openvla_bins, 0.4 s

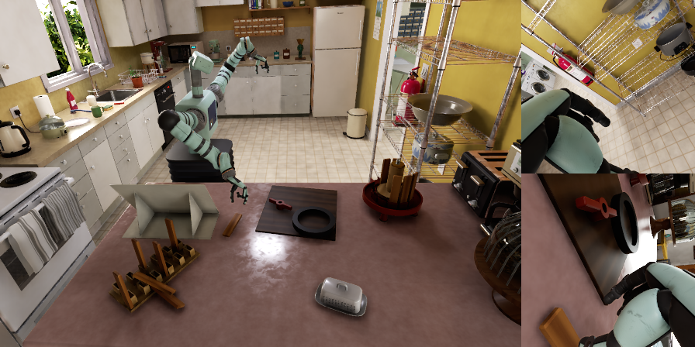R -101 127 1402, -9 99 7, 95 11 -31, 28, tips 13 11 105, 13 68 106, 5 36 62. L 13 -665 2006, 5 87 50, -98 14 -15, 39, tips 13 -4 105, 13 -75 105, 5 -36 62. Base. Camera 879, -5 -87 -50

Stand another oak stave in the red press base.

127 136 131 128 128 128 90 128 123 128 128 130 128 128 128 129 128 128 128 128 128 128 123 128 128 128 128 128 128 128 128 128 128 128 128
